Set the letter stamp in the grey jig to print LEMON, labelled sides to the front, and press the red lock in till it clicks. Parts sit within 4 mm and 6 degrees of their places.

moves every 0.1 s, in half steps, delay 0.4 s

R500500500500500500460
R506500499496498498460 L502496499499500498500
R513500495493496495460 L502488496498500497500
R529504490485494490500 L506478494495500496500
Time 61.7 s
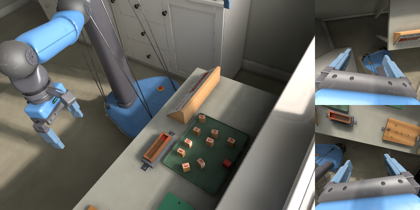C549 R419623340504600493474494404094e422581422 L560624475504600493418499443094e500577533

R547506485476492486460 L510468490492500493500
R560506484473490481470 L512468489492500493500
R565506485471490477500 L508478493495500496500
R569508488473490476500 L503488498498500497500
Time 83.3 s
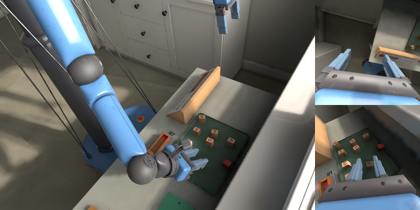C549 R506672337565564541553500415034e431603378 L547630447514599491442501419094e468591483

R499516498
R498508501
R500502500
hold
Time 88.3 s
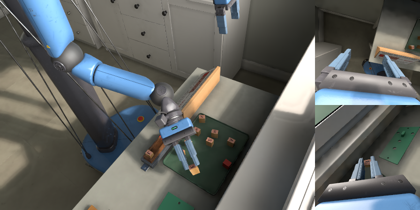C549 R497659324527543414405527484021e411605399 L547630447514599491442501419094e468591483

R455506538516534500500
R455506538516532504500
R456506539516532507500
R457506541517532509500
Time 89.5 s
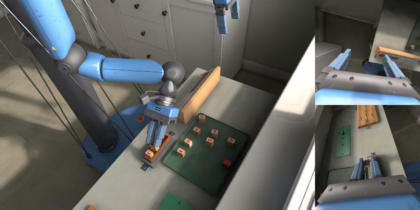C549 R468664348460567437420508560021e414606396 L547630447514599491442501419094e468591483

hold
R500500500
hold
hold
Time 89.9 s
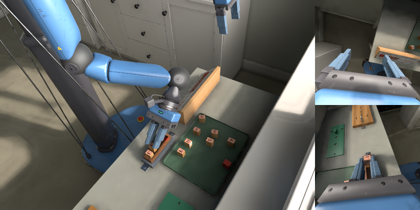C549 R467668349453564440421500562021e419606396 L547630447514599491442501419094e468591483

R499502498
R497504495500502500500
R497506495
R498506497
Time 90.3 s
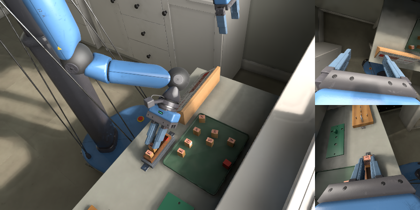C549 R467668349453564440421500562021e419606396 L547630447514599491442501419094e468591483

R499506498
R500508500
R499510498
R499510498
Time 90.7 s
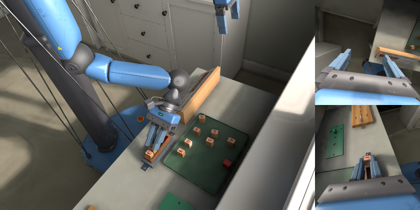C549 R467669348452564440422500562021e420606396 L547630447514599491442501419094e468591483

R499506498
R499506498
R499506498
R500506500
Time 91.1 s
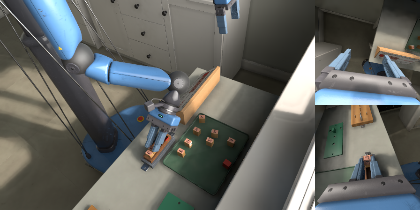C549 R466671348452564440422500562021e420606395 L547630447514599491442501419094e468591483

hold
hold
R499506498502500499510
hold
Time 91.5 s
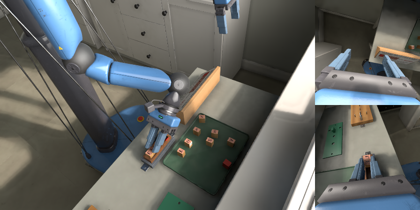C549 R466672348452564440422500562021e421606395 L547630447514599491442501419094e468591483

hold
hold
R500500500
R498492501
R499480503
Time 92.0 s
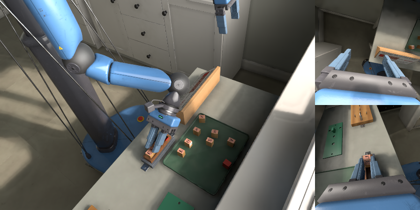C549 R466672348452564440422500562028e421606395 L547630447514599491442501419094e468591483

R504460502500498500500
R514446504500496500503
R551468512502492499500
R588498521503484498500
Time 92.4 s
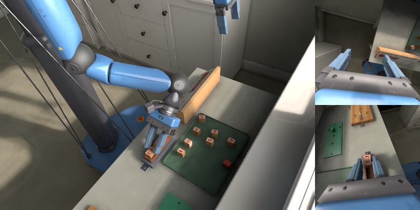C549 R466672348452564440422500562031e420606395 L547630447514599491442501419094e468591483

R607510526504480500500
R608512528504480500500
R608510528505480497500
R605512527505480497500
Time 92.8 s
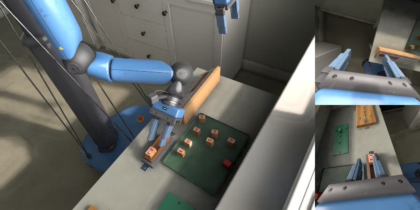C549 R474664350456566438419500558034e421606395 L547630447514599491442501419094e468591483

R603514526505480497500
R596516526504482495500
R576518521504486495500
R555516515503490498500
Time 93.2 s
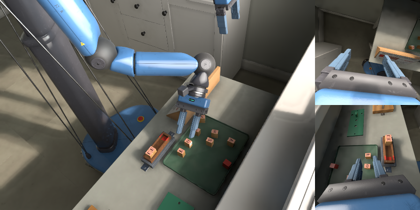C549 R498667356466568435411499545034e439604395 L548630447514599491442501419094e468591483

R530512508502494499500
R511508503502496499500
R503506501
hold
